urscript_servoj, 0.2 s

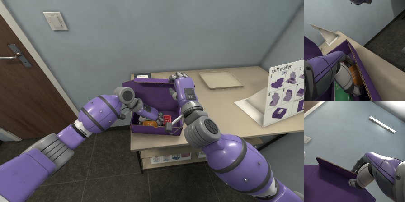R joints 41 31 -45 126 -37 -46 73, 531 -39 1061, 81 29 -51, 53 1 85, 22, tips 16 29 124, 21 65 125, 4 66 125, -13 67 122. L joints 58 25 -44 85 71 -75 -54, 478 45 838, 1 0 -100, -3 100 0, 71, tips 15 -4 124, 22 -90 125, 4 -90 124, -12 -90 121. Torso joints 468. Base. Camera 149 7 1357, 70 6 -72, 9 -100 0
servoj([0.7184, 0.5464, -0.7820, 2.1914, -0.6433, -0.8108, 1.2726]) # right
rq_move(198) # right
set_thumb([0.016, 0.029, 0.124]) # right
set_index([0.021, 0.065, 0.125]) # right
set_middle([0.004, 0.066, 0.125]) # right
set_ring([-0.013, 0.067, 0.122]) # right
servoj([1.0199, 0.4299, -0.7601, 1.4797, 1.2311, -1.3049, -0.9416]) # left
rq_move(67) # left
set_thumb([0.015, -0.004, 0.124]) # left
set_index([0.022, -0.090, 0.125]) # left
set_middle([0.004, -0.090, 0.124]) # left
set_ring([-0.012, -0.090, 0.121]) # left
set_torso([0.468])
set_base([0.000, 0.000, 0.0000])

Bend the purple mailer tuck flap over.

servoj([0.7199, 0.5459, -0.7820, 2.1902, -0.6424, -0.8106, 1.2723]) # right
rq_move(196) # right
set_thumb([0.016, 0.028, 0.124]) # right
set_ring([-0.013, 0.067, 0.121]) # right
servoj([1.0182, 0.4292, -0.7622, 1.4726, 1.2294, -1.3042, -0.9451]) # left
rq_move(107) # left
set_thumb([0.015, -0.026, 0.123]) # left
set_index([0.021, -0.079, 0.125]) # left
set_middle([0.004, -0.083, 0.124]) # left
set_ring([-0.013, -0.087, 0.122]) # left
set_base([0.000, 0.000, -0.0001])
